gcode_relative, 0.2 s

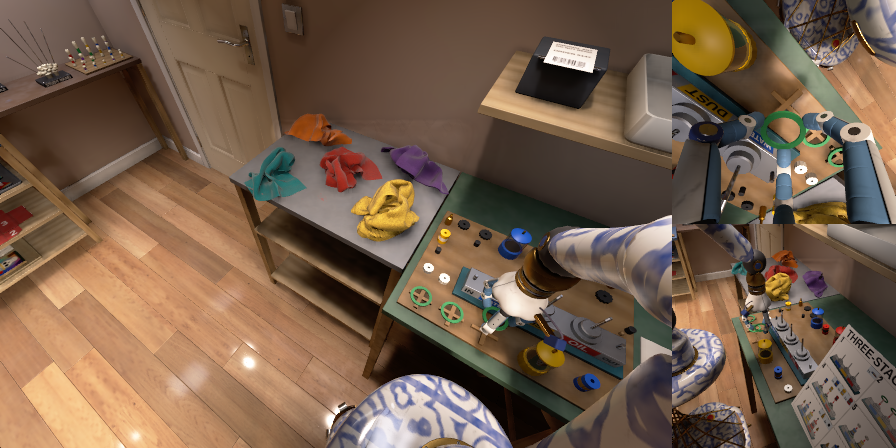R 381 29 81, 0 0 -100, -24 97 0, 47, tips 0 -33 146, 27 16 146, -26 14 146. Base. Camera 4 192 682, 53 34 -78, 54 -84 0

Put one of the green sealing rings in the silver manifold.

G91 G1 X27.1 Y0.6 Z40.0 A0.1 B-0.2 C-0.5 S32.1
